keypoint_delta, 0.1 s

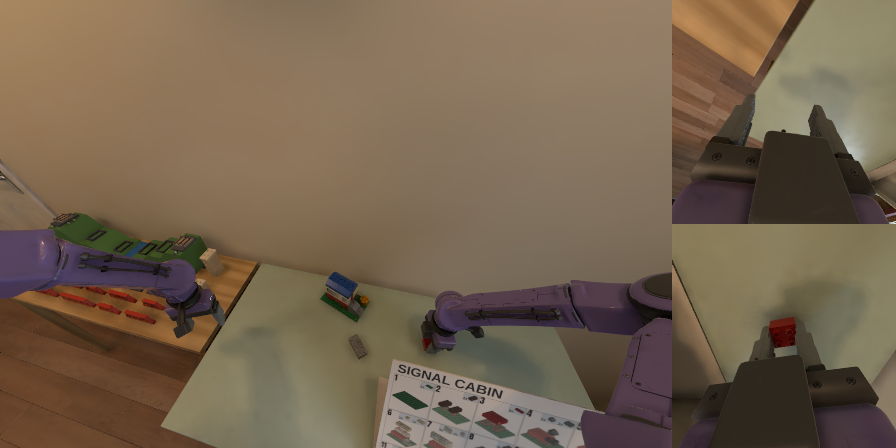R 294 739 287, 0 100 1, 4 -1 100, 30. L -370 627 301, 0 100 0, 98 0 20, 73. Base. Camera 769, 0 65 76, 100 0 0

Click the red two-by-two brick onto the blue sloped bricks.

R455471523501499531500499470 L500500500 B500500500
